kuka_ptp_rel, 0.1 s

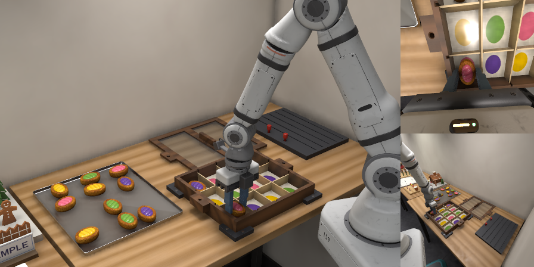R joints 40 25 135 -1 20 29, 338 -234 50, 0 -1 -100, -93 -37 1, 39. Torso joints 540. Base. Camera 763 860 869, -25 -85 -46, -96 28 1

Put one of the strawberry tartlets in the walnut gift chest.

PTP_REL {A1 0.04, A2 0.90, A3 0.10, A4 -0.05, A5 -1.02, A6 0.01}
GRIP(37.3)
